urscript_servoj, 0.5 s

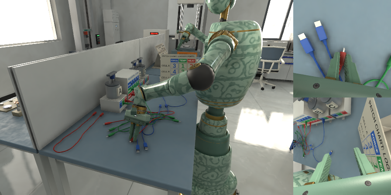R joints -15 68 51 106 -111 121 141, 352 -458 314, 35 55 -75, 26 -83 -49, 50. L joints 42 74 -66 99 73 -87 141, 385 531 15, 8 40 -91, 99 -16 1, 12. Torso joints 385. Base. Camera 122 1119 499, 29 -87 -40, -95 -32 1
servoj([-0.2591, 1.1843, 0.8948, 1.8571, -1.9392, 2.1052, 2.4612]) # right
rq_move(139) # right
servoj([0.7339, 1.2976, -1.1604, 1.7311, 1.2685, -1.5239, 2.4696]) # left
rq_move(228) # left
set_torso([0.385])
set_base([0.000, 0.000, 0.0000])

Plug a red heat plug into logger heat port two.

servoj([0.7669, 1.3417, -1.1358, 1.8250, 1.3327, -1.6036, 2.4817]) # left
rq_move(255) # left
set_base([0.000, 0.000, -0.0006])
